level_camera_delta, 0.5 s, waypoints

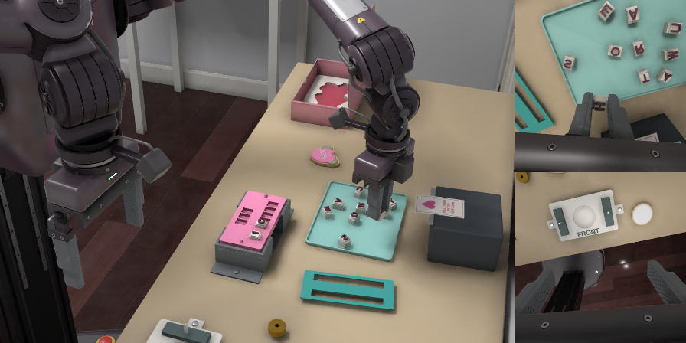R -178 544 629, 0 100 0, -43 0 -90, 110. L 203 723 930, 0 100 0, 64 0 77, 17. Base. Camera 795, 0 57 82, 100 0 0

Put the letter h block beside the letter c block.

R499500500500500500500 L366472500500604500483 B500500500
